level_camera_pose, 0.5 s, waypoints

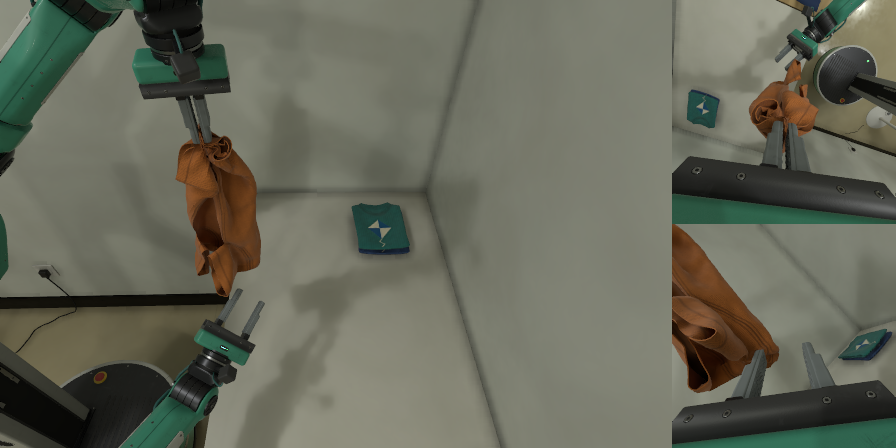R -163 728 444, 42 -30 86, 81 55 -20, 44. L -191 338 492, 0 100 1, -98 1 -22, 5. Base. Camera 1018, 3 73 68, 100 -4 0
R459682361542470586581555480044 L452584373500600501402501478005 B500500500

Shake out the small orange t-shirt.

R450683361537443573591539485044 L451580371501600502404501474004
